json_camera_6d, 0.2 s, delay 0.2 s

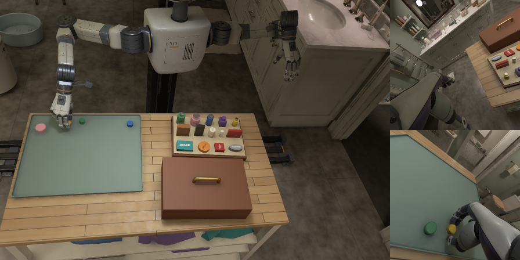R -572 -39 1375, -15 62 77, -10 77 -63, 31, tips 15 24 124, 24 70 126, 7 69 126, -10 40 66, -21 39 59. L 397 -275 1399, -15 61 77, -33 -77 55, 96, tips 15 12 123, 21 -106 124, 4 -106 125, -13 -107 122, -28 -104 102. Base. Camera 1153, 15 -61 -77
{"right": {"position": [-0.572, -0.039, 1.375], "rotation": [0.984, 0.168, 0.056, -0.095, 0.768, -0.633], "gripper": 0.031, "thumb": [0.015, 0.024, 0.124], "index": [0.024, 0.070, 0.126], "middle": [0.007, 0.069, 0.126], "ring": [-0.010, 0.040, 0.066], "little": [-0.021, 0.039, 0.059]}, "left": {"position": [0.397, -0.275, 1.399], "rotation": [-0.931, 0.174, -0.321, -0.332, -0.770, 0.545], "gripper": 0.096, "thumb": [0.015, 0.012, 0.123], "index": [0.021, -0.106, 0.124], "middle": [0.004, -0.106, 0.125], "ring": [-0.013, -0.107, 0.122], "little": [-0.028, -0.104, 0.102]}, "base": [0.000, 0.000, 0.000]}

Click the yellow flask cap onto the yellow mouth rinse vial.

{"right": {"position": [-0.573, -0.036, 1.379], "rotation": [0.984, 0.169, 0.056, -0.096, 0.768, -0.634], "gripper": 0.003, "thumb": [0.016, 0.041, 0.121], "index": [0.023, 0.059, 0.124], "middle": [0.006, 0.058, 0.124], "ring": [-0.010, 0.040, 0.063], "little": [-0.021, 0.040, 0.057]}, "left": {"position": [0.397, -0.275, 1.399], "rotation": [-0.931, 0.174, -0.321, -0.332, -0.770, 0.545], "gripper": 0.096, "thumb": [0.015, 0.012, 0.123], "index": [0.021, -0.106, 0.124], "middle": [0.004, -0.106, 0.125], "ring": [-0.013, -0.107, 0.122], "little": [-0.028, -0.104, 0.102]}, "base": [0.000, 0.000, 0.000]}
